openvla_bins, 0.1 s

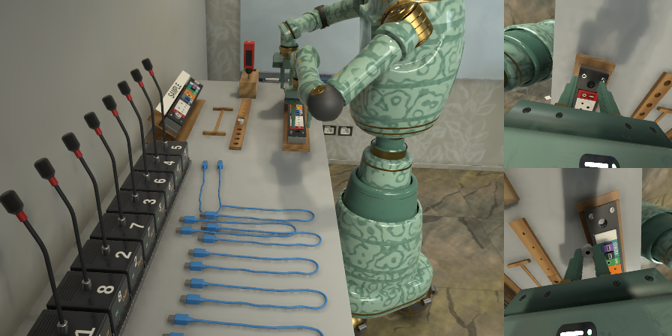R 133 -320 1830, -2 88 47, 99 8 -11, 20. L 159 -144 1539, -1 88 47, -100 -4 4, 37. Base. Camera 1474, 1 -88 -47

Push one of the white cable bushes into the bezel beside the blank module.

136 127 134 128 125 126 1 112 120 139 128 121 124 86 128 128 128
